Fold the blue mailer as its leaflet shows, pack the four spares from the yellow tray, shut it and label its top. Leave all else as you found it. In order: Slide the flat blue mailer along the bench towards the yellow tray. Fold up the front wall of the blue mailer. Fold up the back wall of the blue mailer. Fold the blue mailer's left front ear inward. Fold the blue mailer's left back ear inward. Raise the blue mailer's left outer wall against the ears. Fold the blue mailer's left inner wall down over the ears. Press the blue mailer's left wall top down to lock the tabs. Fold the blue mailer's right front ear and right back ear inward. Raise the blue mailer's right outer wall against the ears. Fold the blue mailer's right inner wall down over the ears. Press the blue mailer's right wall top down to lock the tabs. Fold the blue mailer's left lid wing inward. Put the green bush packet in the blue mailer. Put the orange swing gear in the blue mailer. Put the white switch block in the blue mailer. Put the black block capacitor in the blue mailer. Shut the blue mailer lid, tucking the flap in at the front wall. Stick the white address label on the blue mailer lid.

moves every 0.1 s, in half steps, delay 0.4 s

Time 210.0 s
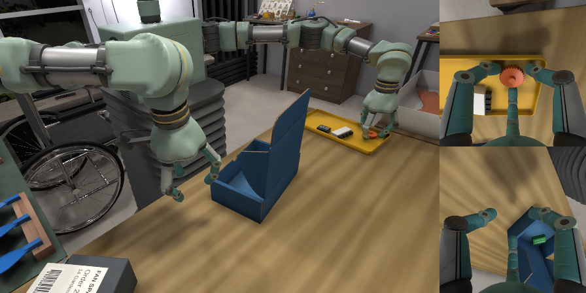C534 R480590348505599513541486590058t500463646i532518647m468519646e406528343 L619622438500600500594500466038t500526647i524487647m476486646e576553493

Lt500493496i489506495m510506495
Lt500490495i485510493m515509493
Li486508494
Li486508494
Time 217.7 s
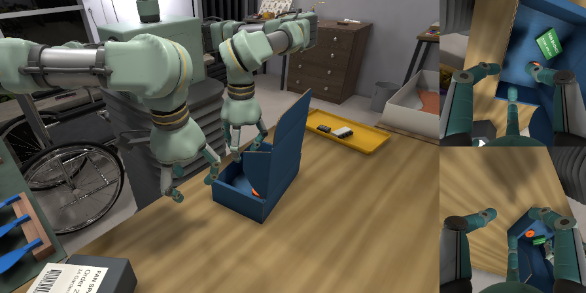C534 R480591348505599513541486590058t500463646i532518647m468519646e406528343 L508600390500600500598500520050t500533647i529484646m472483646e553541447

L609502635501508502500
L627506614503510501500
L646510581503510501500
L660514555502510499500
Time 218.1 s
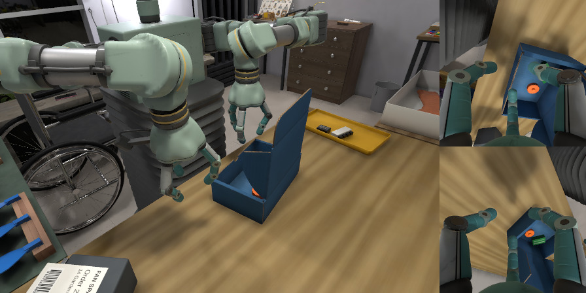C534 R480590348505599513541486590058t500463646i532518647m468519646e406528343 L519599417500600499599500515057t500537647i532482646m468482646e567543468

L669518535500508500500
L674520527499508498500
L674520525499508498500
L674518525501510497500
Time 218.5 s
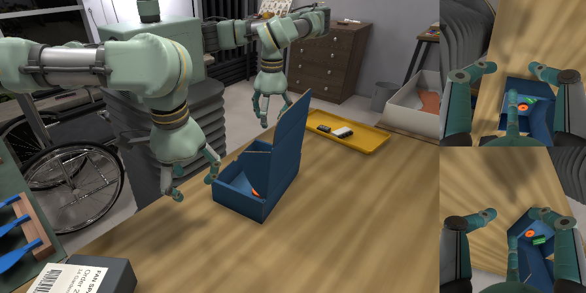C534 R480590348505599513541486590058t500463646i532518647m468519646e406528343 L541601432499600500600501510058t500537647i532481646m468482646e575543493

L671518524501510497500
L666516523501510497500
L646514521
L618512518499506498500
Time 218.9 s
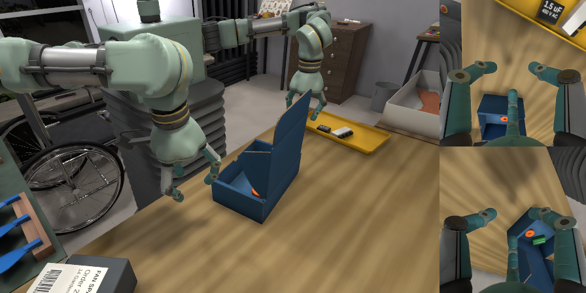C534 R480590348505599513541486590058t500463646i532518647m468519646e406528343 L569605436499600500600501505058t500537647i532481646m468482646e576544506

L576506511
hold
hold
hold
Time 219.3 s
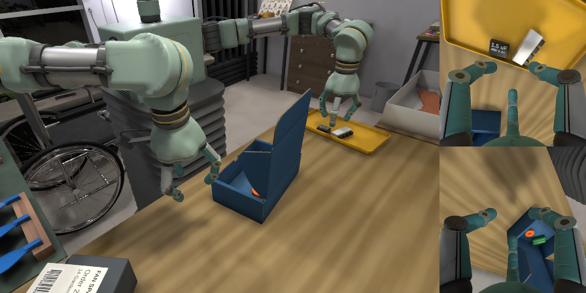C534 R480590348505599513541486590058t500463646i532518647m468519646e406528343 L592607438499600500600501501058t500537647i532481646m468482646e576545507

hold
hold
hold
L497498499
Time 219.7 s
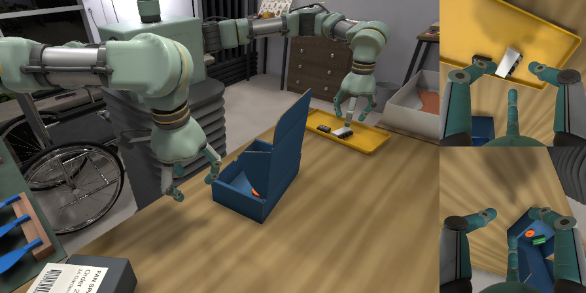C534 R480590348505599513541486590058t500463646i532518647m468519646e406528343 L599608439500600500600500500058t500537647i532481646m468482646e576545507

L496498498
hold
hold
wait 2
L499528498
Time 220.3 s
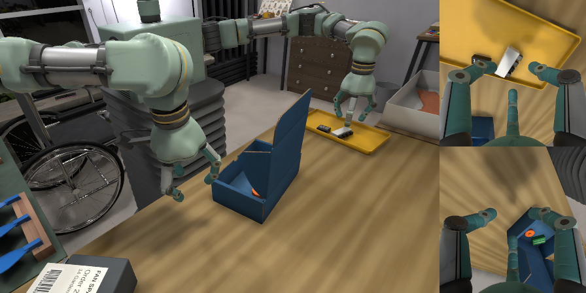C534 R480590348505599513541486590058t500463646i532518647m468519646e406528343 L599608439500600500600500500058t500537647i532481646m468482646e576545506

L501556497
L501578497
L500574500
L498550501
L497526502
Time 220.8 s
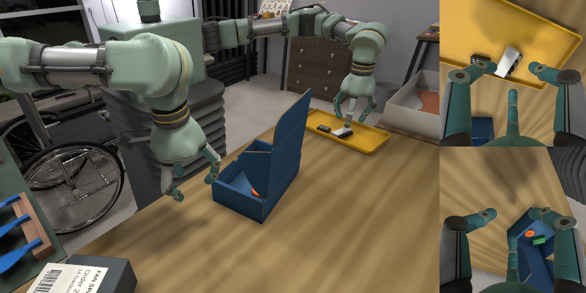C534 R480590348505599513541486590058t500463646i532518647m468519646e406528343 L599612439500600500600500500058t500537647i532481646m468482646e576547506

hold
hold
hold
Lm499498501
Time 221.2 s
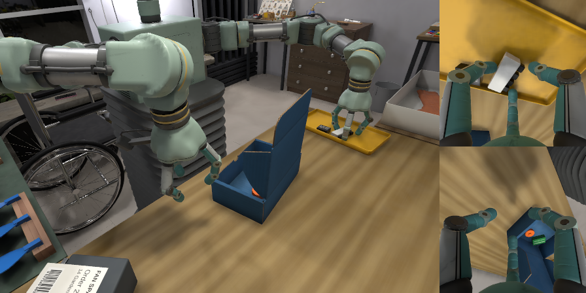C534 R480590348505599513541486590058t500463646i532518647m468519646e406528343 L599622438500600500600500500057t500537647i532481646m469482646e577553505

Lt500495500i496502500m504501500
hold
Lt500495500i496503500m504501500
Lt500498500i501500500m504502500
Li498501500m502501500
Lt500494498i492505498m507504498
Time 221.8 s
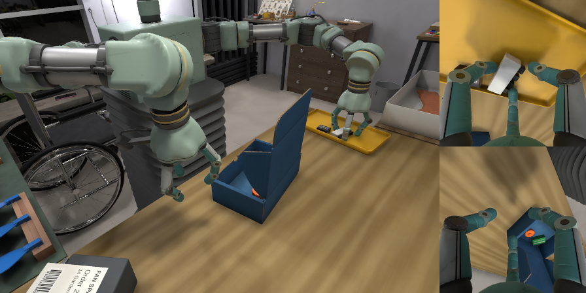C534 R480590348505599513541486590058t500463646i532518647m468519646e406528343 L599622438500600499600500500051t500533647i530483646m471484646e577553505

Lt500490497i486508495m510506496
Lt500489496i485509494m512507495
Lt500488497i484510495m512506496
Li485511495m511503497
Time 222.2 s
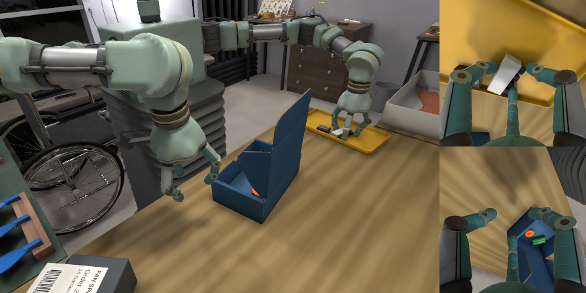C534 R480590348505599513541486590058t500463646i532518647m468519646e406528343 L599622438500600500600500500048t500532646i529483647m473485646e577553505

L498496501t500490497i486511495m511502497
hold
hold
L496466500
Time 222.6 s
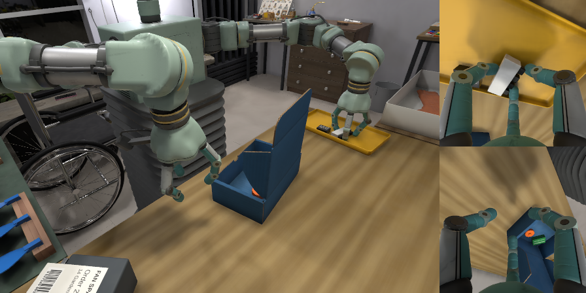C534 R480590348505599513541486590058t500463646i532518647m468519646e406528343 L599622438500600500600500500044t500529646i528482647m475488645e577553505

L483438499500496500500
L439424494500482500500i486512494m511501497
L388434488500468500500
L347448483500456500500
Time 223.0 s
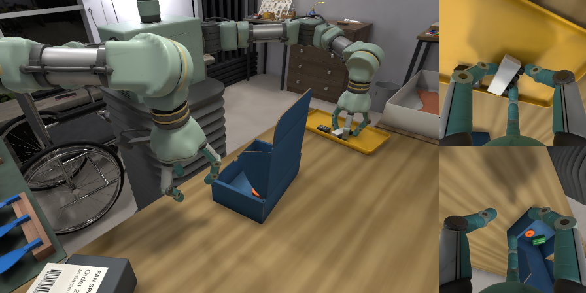C534 R480590348505599513541486590058t500463646i532518647m468519646e406528343 L599620438500600500600500500044t500529646i528483647m476487645e577553505

L329458480500450500500
L322462480501448502500e499488468
L320464481501446502500
L320464481501446502500
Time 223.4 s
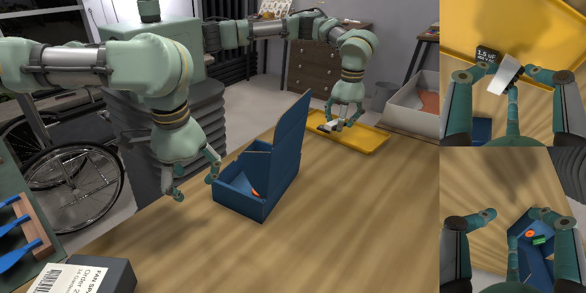C534 R480590348505599513541486590058t500463646i532518647m468519646e406528343 L582610436500600499599500517044t500529646i529483647m477487645e576548507

L319466480501446502500
L322466473501446502500
L326470461501446502500m509501497
L345476430501444502500
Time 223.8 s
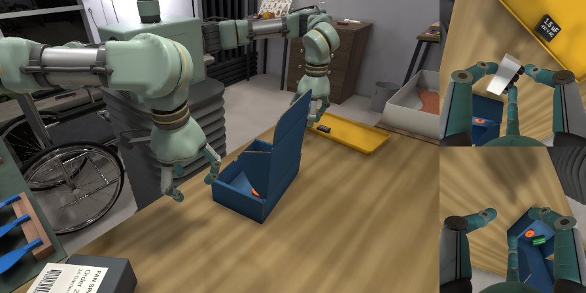C534 R480591348505599513541486590058t500463646i532518647m468519646e406528343 L557605434501600500591500542044t500529646i529483647m477487645e576546501

L364484397499444503500
L383492368499444503500
L394496354498446501500
L401496347498446501500i485512494m509500498
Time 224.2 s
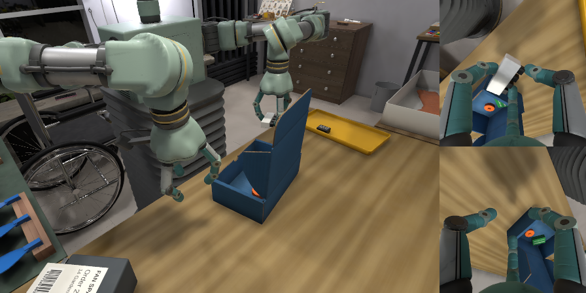C534 R480590348505599513541486590058t500463646i532518647m468519646e406528343 L527600426501600500572499569044t500529646i529483647m477486645e573546482

L411498348498450501500
L452502346498458501500
L499510349497470499500
L534536374497482499500
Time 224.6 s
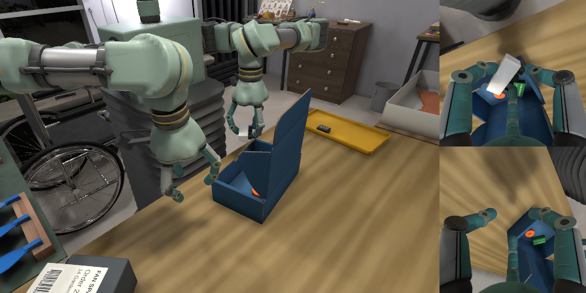C534 R480591348505599513541486590058t500463646i532518647m468519646e406528343 L510599402500600501548500588044t500529646i529483647m477486645e560548455

L547562409
L537592450
L525602480
L510594496
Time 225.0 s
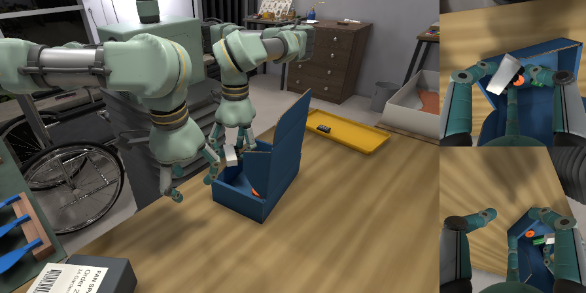C534 R480591348505599513541486590058t500463646i532518647m468519646e406528343 L507602379500600501533499595044t500529646i529483647m477486646e546548439

L504570502
L502542503
hold
Lt501491497m508500498
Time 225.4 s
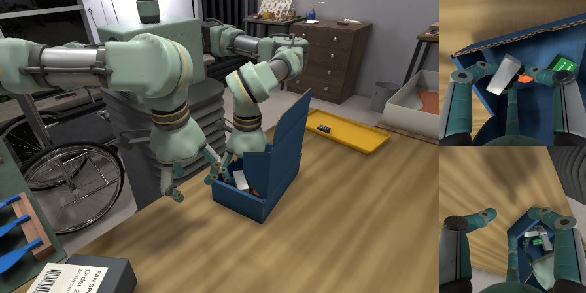C534 R480591348505599513541486590058t500463646i532518647m468519646e406528343 L511616374500600500532500595044t500529646i529483647m477486646e544558436

L499498503
hold
hold
hold
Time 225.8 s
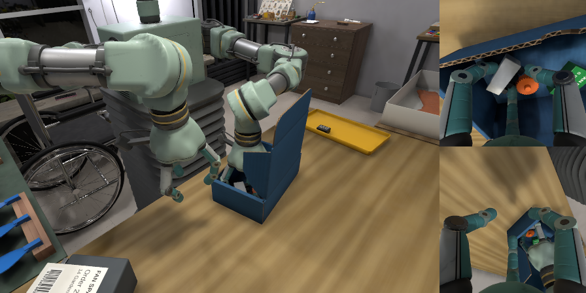C534 R480590348505599513541486590058t500463646i532518647m468519646e406528343 L511622374500600500532500595044t500529646i529483647m477486646e544562437

hold
L502496506
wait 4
Lt500496499i492507497m504500499
Lt500499500i499500500m501500500
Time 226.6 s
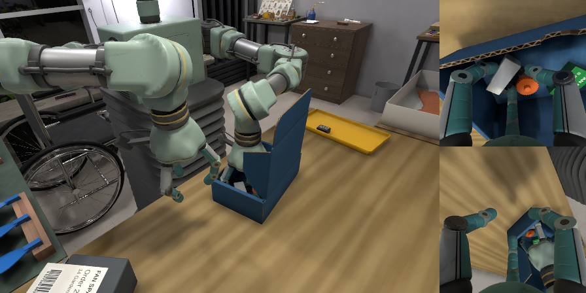C534 R480591348505599513541486590058t500463646i532518647m468519646e406528343 L511622375500600500532500595044t500529646i529483647m477486646e544562437

Lt500502500i501499500m499499500
Lt500503500i502499500m497498500
Lt500504500i503499500m496498500
Lt500506500i504498500m492496500
Lt500505500i502499499
Lt500504500i500500499
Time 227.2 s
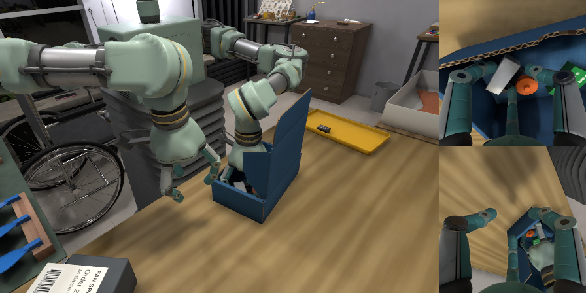C534 R480591348505599513541486590058t500463646i532518647m468519646e406528343 L511622375500600500532500595048t500531646i532481647m476485646e544562437

hold
Li499501500
hold
hold
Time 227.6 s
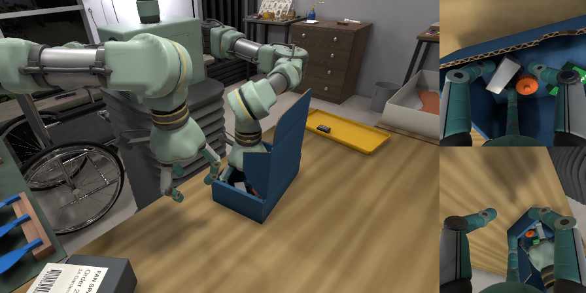C534 R480591348505599513541486590058t500463646i532518647m468519646e406528343 L511622375500600500532500595059t500537646i534480646m469481646e544562437

L499480503
L499450503
L495412508
L487380520
L468382551
L447408593500502500500
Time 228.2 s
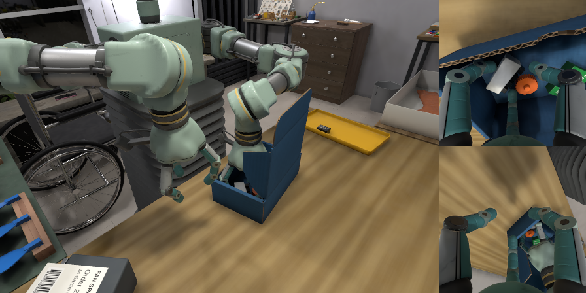C534 R480591348505599513541486590058t500463646i532518647m468519646e406528343 L511620375500600500532500595059t500538646i533481646m468481646e544561437

L446446605
L462474578
hold
L494498513
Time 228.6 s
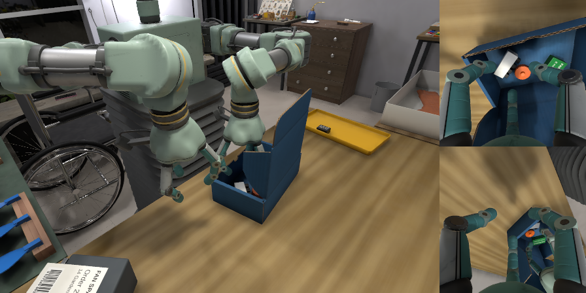C534 R480590348505599513541486590058t500463646i532518647m468519646e406528343 L507603380500600499532501595059t500538646i533481646m468481646e547549439

hold
hold
L526498552500508500500
L554496603500514500500t500496499i495503499m504503499
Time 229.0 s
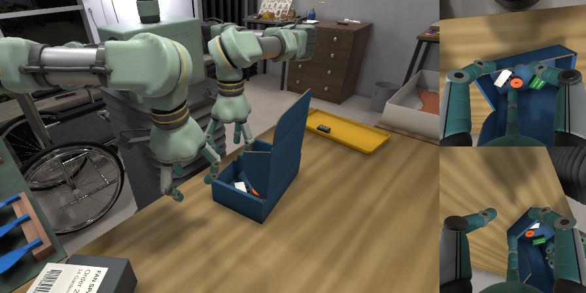C534 R480590348505599513541486590058t500463646i532518647m468519646e406528343 L503599390500600499533501594059t500538646i533481646m468481646e549548442

L581496643500518500500t500500501i499500500m499500500
L592496657500520500500t500496499i495503499m505503499
L595498658500520500500t500501501i501499501m499499501
L599500653502522499500t500501500
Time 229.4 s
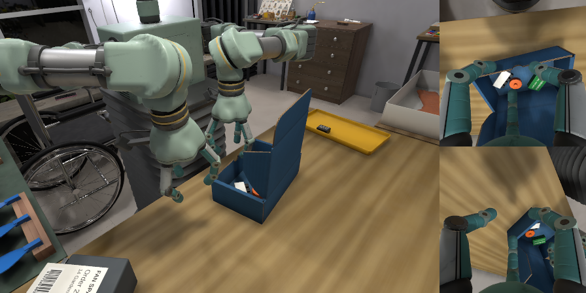C534 R480591348505599513541486590058t500463646i532518647m468519646e406528343 L507600398500600500537500593056t500536646i531482646m469482646e554549446

L613504634502522499500
L634510614503522501500
L652516591503522501500m499500500
L661520575503522501500
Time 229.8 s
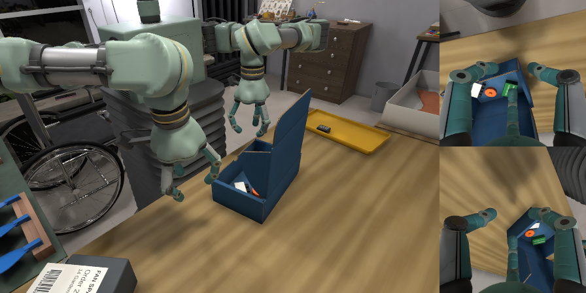C534 R480590348505599513541486590058t500463646i532518647m468519646e406528343 L521600420500600499546501589055t500536647i531482646m470482646e569549471

L667520565500522500500
L669520561499520498500
L669522561499520498500
L663522560501520497500
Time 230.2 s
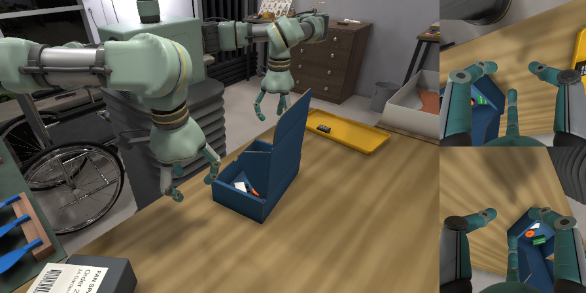C534 R480590348505599513541486590058t500463646i532518647m468519646e406528343 L547603437499600500558500582057t500537647i531482647m468482646e576549498

L645520553501520497500
L618514544501516497500
L574508527
L536502515
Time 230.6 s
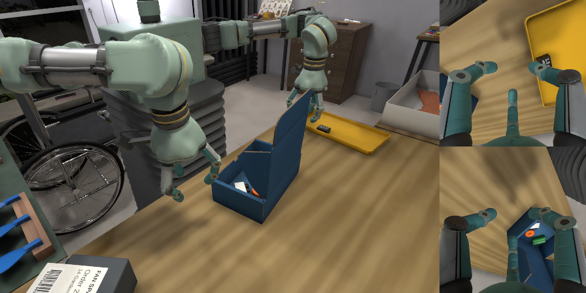C534 R480590348505599513541486590058t500463646i532518647m468519646e406528343 L574606446499600500566501575057t500537647i531482647m468482646e576549516

hold
hold
hold
hold
